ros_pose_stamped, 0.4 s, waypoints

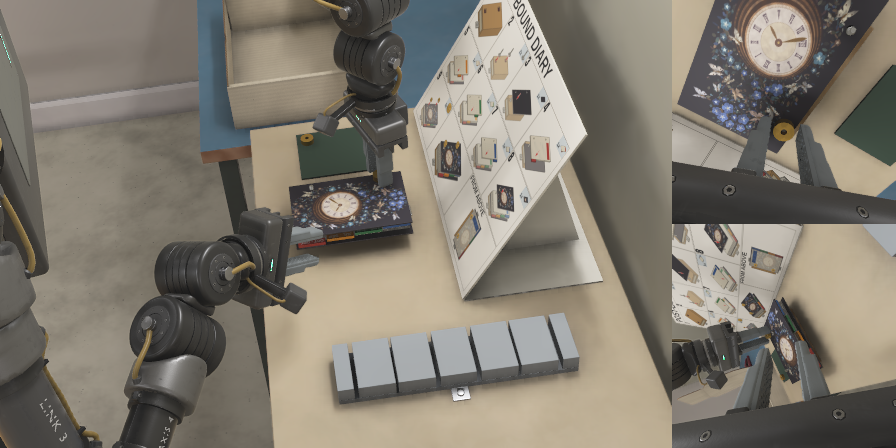R 425 -57 141, 70 50 -52, -35 -40 -85, 25. L 573 133 68, 0 0 -100, -15 99 0, 27. Base. Camera 279 -1019 1100, 14 71 -69, 96 -27 -9
right_pose: {position: {x: 0.4247, y: -0.0570, z: 0.1405}, orientation: {x: -0.798, y: 0.351, z: -0.251, w: 0.420}}
right_gripper: {position: 0.0249}
left_pose: {position: {x: 0.5730, y: 0.1329, z: 0.0676}, orientation: {x: -0.078, y: 0.997, z: -0.001, w: 0.001}}
left_gripper: {position: 0.0270}
base: {forward: 0.0000, left: 0.0000, turn_left: 0.000}

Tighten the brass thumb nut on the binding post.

right_pose: {position: {x: 0.4248, y: -0.0572, z: 0.1404}, orientation: {x: -0.798, y: 0.351, z: -0.251, w: 0.421}}
left_pose: {position: {x: 0.5732, y: 0.1327, z: 0.0675}, orientation: {x: -0.068, y: 0.998, z: -0.001, w: 0.001}}
left_gripper: {position: 0.0000}
base: {forward: 0.0001, left: 0.0000, turn_left: 0.000}
